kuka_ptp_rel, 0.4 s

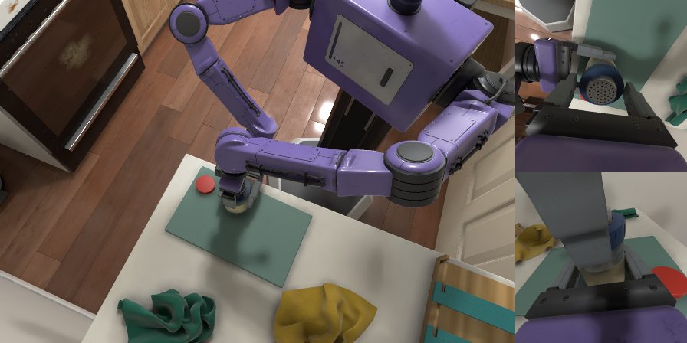R joints 81 33 46 115 -60 83 104, 500 -54 69, 90 40 -18, 40 -92 0, 74. L joints 105 2 63 79 88 81 163, 493 -57 131, 1 0 -100, 89 45 1, 85. Torso joints 774. Base. Camera 713 192 992, -31 -26 -92, -69 72 3

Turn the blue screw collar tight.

R: GRIP(61.0)
L: PTP_REL {A1 -0.01, A2 -0.05, A3 -0.01, A4 -0.13, A5 0.01, A6 0.10, A7 0.36}
L: GRIP(65.8)
